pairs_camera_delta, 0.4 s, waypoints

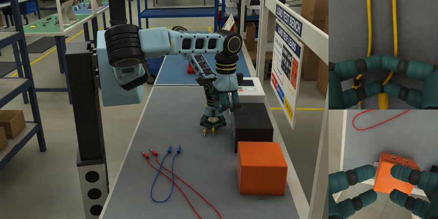R 186 10 1119, 4 92 40, -16 -39 91, 16, tips 19 -16 109, 19 16 109, -19 16 109, -19 -16 109. L 231 92 1714, 5 87 49, 99 0 -11, 0, tips 19 4 110, 19 -6 110, -19 -9 107, -19 8 107. Base. Camera 776, -4 -92 -40

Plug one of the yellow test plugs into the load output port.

R: position x=-1 y=+0 z=+0 rotation rx=-0.1 ry=+0.0 rz=-0.1 grip=+1 thumb thumb_x=+0 thumb_y=+0 thumb_z=+0 index index_x=+0 index_y=+0 index_z=+0 middle middle_x=+0 middle_y=+0 middle_z=+0 ring ring_x=+0 ring_y=+0 ring_z=+0 | L: position x=-33 y=-34 z=-37 rotation rx=-2.7 ry=-3.7 rz=-1.3 grip=+1 thumb thumb_x=+0 thumb_y=-7 thumb_z=-6 index index_x=+0 index_y=+11 index_z=-9 middle middle_x=+0 middle_y=+8 middle_z=-5 ring ring_x=+0 ring_y=-7 ring_z=-5 | base forward=+0 left=+0 turn_left=+0.0
